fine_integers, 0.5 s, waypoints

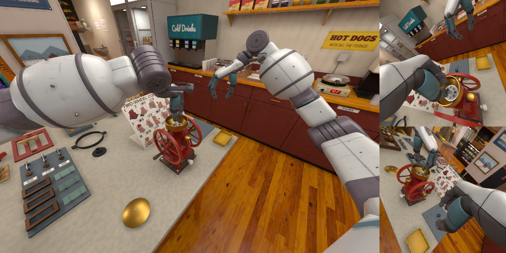R 722 -415 334, 1 0 -100, 50 87 1, 42, tips 22 27 153, 34 89 155, 9 90 155. L 664 -153 310, 9 -2 -100, -85 52 -9, 13, tips 22 -41 154, 34 -75 155, 9 -75 155. Base. Head -22 37. Camera 211 -33 601, 74 -30 -61, -38 -93 0
72199,-41476,33441,8108,30313,87,4216,2161,2673,15321,3375,8896,15478,937,8962,15487,66418,-15277,31026,-15014,26778,-1040,1348,2156,-4095,15358,3375,-7487,15468,922,-7480,15487,0,0,0,-3849,6505

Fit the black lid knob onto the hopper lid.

78108,-38573,24505,8226,30289,86,4028,2169,2729,15322,3375,8798,15478,937,8908,15487,66437,-7286,33767,-15063,26869,-918,1334,2168,-4107,15358,3376,-7477,15469,838,-7498,15478,5,-8,4,-3840,6505
